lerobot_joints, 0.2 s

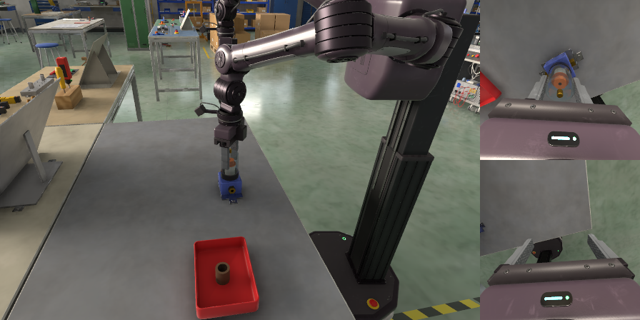R joints -56 143 55 83 -81 28 130, 553 -268 1125, 0 0 -100, 0 -100 0, 110. L joints 100 34 -115 87 -71 9 121, 531 190 967, 0 0 -100, -38 -92 0, 51. Torso joints 805. Camera 523 923 1400, -3 -86 -51, -100 2 2
{"right_j1.pos": -56.3, "right_j2.pos": 142.9, "right_j3.pos": 55.3, "right_j4.pos": 83.0, "right_j5.pos": -80.5, "right_j6.pos": 27.5, "right_j7.pos": 130.1, "right_grip.pos": 100, "left_j1.pos": 99.9, "left_j2.pos": 33.8, "left_j3.pos": -115.1, "left_j4.pos": 87.2, "left_j5.pos": -70.8, "left_j6.pos": 8.9, "left_j7.pos": 120.8, "left_grip.pos": 46, "t1.pos": 804.7}

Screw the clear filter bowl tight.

{"right_j1.pos": -56.3, "right_j2.pos": 142.9, "right_j3.pos": 55.3, "right_j4.pos": 82.9, "right_j5.pos": -80.5, "right_j6.pos": 27.6, "right_j7.pos": 130.1, "right_grip.pos": 100, "left_j1.pos": 103.0, "left_j2.pos": 32.6, "left_j3.pos": -119.9, "left_j4.pos": 88.2, "left_j5.pos": -67.6, "left_j6.pos": 11.3, "left_j7.pos": 94.3, "left_grip.pos": 37, "t1.pos": 804.5}
